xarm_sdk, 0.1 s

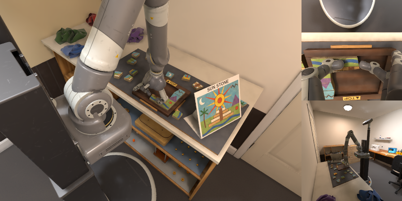R 409 73 842, 0 5 -100, -10 99 5, 39, tips 0 -32 158, 30 112 167, 0 30 161, -30 113 167. Base. Camera -64 -411 1570, 46 49 -74, 75 -66 3
arm.set_servo_cartesian([408.9, 72.5, 842.1, 176.9, 0.2, -174.2])
arm.set_gripper_position(215)
arm.move_thumb(0.0, -32.2, 157.6)
arm.move_index(30.3, 111.8, 167.5)
arm.move_middle(0.0, 29.7, 160.6)
arm.move_ring(-30.3, 112.9, 166.6)
base.move(0.0, 0.0, 0.0)

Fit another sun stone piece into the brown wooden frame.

arm.set_servo_cartesian([409.0, 72.5, 841.9, 176.9, 0.1, -174.3])
arm.set_gripper_position(224)
arm.move_thumb(0.0, -32.9, 157.7)
arm.move_index(30.3, 114.3, 165.5)
arm.move_middle(0.0, 29.3, 160.5)
arm.move_ring(-30.3, 115.3, 165.2)
